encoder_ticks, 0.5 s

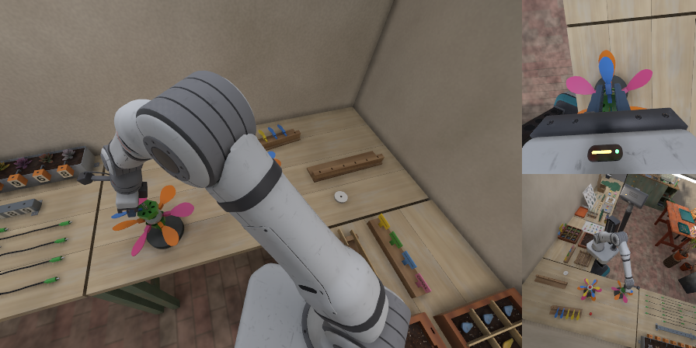R joints -69 40 94 24 36 -67, 235 605 194, -15 29 -95, 89 46 0, 20. Torso joints 598. Base. Head 11 53. Camera -4 165 801, 59 12 -80, 20 -98 0
1263,2498,3116,2321,2459,1288,20,598,0,0,2048,2178,2655

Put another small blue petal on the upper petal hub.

1327,2433,3113,2279,2523,1346,26,598,0,0,2048,2178,2655
